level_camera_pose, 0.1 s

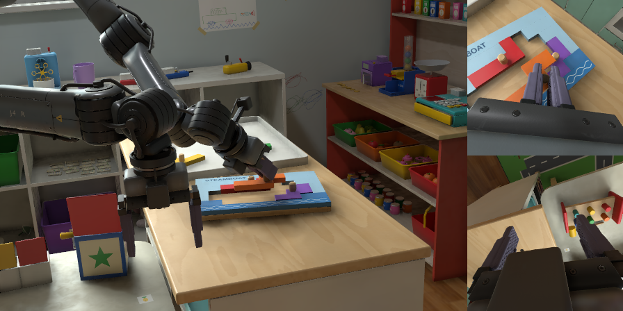R -132 427 895, 3 100 4, -99 3 -14, 94. L 46 436 1234, 51 67 54, 72 0 -69, 13. Base. Camera 522, -2 31 95, 100 5 0
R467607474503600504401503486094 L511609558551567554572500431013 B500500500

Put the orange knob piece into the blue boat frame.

L511611559551567554572500431000
